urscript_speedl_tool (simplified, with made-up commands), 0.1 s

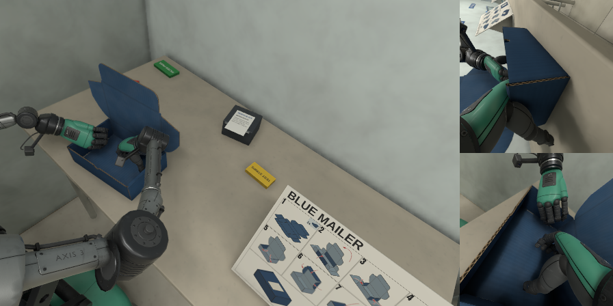R -230 759 549, -2 100 -2, -80 0 60, 77, tips 13 3 124, 21 93 125, 3 96 124, -13 95 122, -27 93 108. L -351 750 637, 37 68 63, -86 -2 52, 45, tips 16 10 123, 22 -55 125, 5 -45 114, -11 -44 112, -28 -57 109. Base. Camera 775, 10 76 64, 99 -13 0

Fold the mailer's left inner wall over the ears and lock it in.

right: speedl(in_tool([0.000, 0.000, 0.000, 0.00, 0.00, 0.00]), a=5)
right: rq_move(46)
right: set_thumb([0.000, 0.000, 0.000])
right: set_index([0.000, 0.000, 0.000])
right: set_middle([0.000, 0.000, 0.000])
right: set_ring([0.000, 0.000, 0.000])
right: set_little([0.000, 0.000, 0.000])
left: speedl(in_tool([-0.049, 0.016, -0.042, -0.26, 0.00, -0.01]), a=5)
left: rq_move(172)
left: set_thumb([0.000, 0.000, 0.000])
left: set_index([0.000, 0.000, 0.000])
left: set_middle([0.000, 0.000, 0.000])
left: set_ring([0.000, 0.000, 0.000])
left: set_little([0.000, 0.000, 0.000])
set_base([0.000, 0.000, 0.00])
